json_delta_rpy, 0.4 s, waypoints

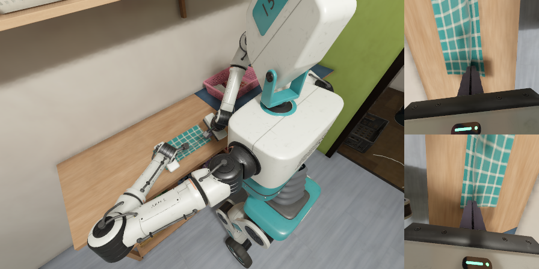R 395 25 24, 50 -1 -87, 86 -7 50, 2. L 415 278 24, 50 -8 -86, -86 3 -50, 2. Base. Camera -118 419 773, 54 -38 -75, -66 -75 -9

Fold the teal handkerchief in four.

{"right": {"position": {"x": -2.8, "y": -0.3, "z": -1.0}, "grip": 0.13}, "left": {"position": {"x": -2.8, "y": -0.3, "z": -1.0}, "rotation": {"roll": 0.0, "pitch": 0.1, "yaw": 0.0}, "grip": 0.13}}
